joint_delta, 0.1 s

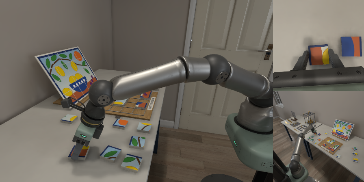R joints -40 63 -18 43 9 53 19, 722 410 23, 40 8 -91, 21 -98 0, 53. Torso joints 406. Base. Camera 445 789 415, 20 -90 -38, -97 -23 2

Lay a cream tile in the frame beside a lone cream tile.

R503484504502499512488487 B500500500
